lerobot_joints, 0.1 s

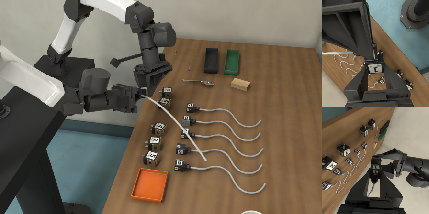R joints 31 17 122 -31 76 65, 460 36 979, 66 69 -30, -6 45 89, 27. L joints 20 35 66 62 79 72, 487 71 963, 21 -27 -94, -74 58 -33, 40. Camera 709 -816 1610, -15 78 -61, 98 18 -1
{"right_j1.pos": 31.2, "right_j2.pos": 17.0, "right_j3.pos": 121.9, "right_j4.pos": -31.1, "right_j5.pos": 76.0, "right_j6.pos": 64.8, "right_grip.pos": 36, "left_j1.pos": 19.5, "left_j2.pos": 35.0, "left_j3.pos": 65.6, "left_j4.pos": 62.4, "left_j5.pos": 79.3, "left_j6.pos": 72.2, "left_grip.pos": 53}

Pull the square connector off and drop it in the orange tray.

{"right_j1.pos": 31.2, "right_j2.pos": 15.6, "right_j3.pos": 123.3, "right_j4.pos": -30.4, "right_j5.pos": 74.8, "right_j6.pos": 64.8, "right_grip.pos": 23, "left_j1.pos": 14.4, "left_j2.pos": 35.9, "left_j3.pos": 65.9, "left_j4.pos": 57.0, "left_j5.pos": 90.0, "left_j6.pos": 72.6, "left_grip.pos": 40}
